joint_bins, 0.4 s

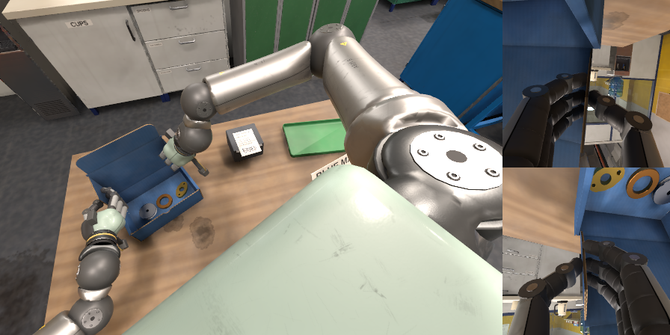R joints 80 42 -97 117 -57 -43 48, 564 -110 161, 57 16 -81, -27 96 0, 0, tips 0 -11 144, 23 5 146, 0 4 145, -23 2 145. L joints 37 45 -93 115 52 -43 -52, 571 114 143, 92 -20 -33, 22 98 1, 0, tips 0 9 143, 23 -6 145, 0 -6 146, -23 -5 146. Torso joints 807. Base. Head -39 57. Camera 107 -44 719, 42 -34 -84, -63 -78 0

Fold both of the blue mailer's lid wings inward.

125 119 124 131 128 110 142 0 128 128 128 128 124 125 128 128 128 128 132 131 118 112 124 116 159 143 107 0 128 129 129 128 131 127 128 128 128 128 127 129 127 128 128 128 128 128
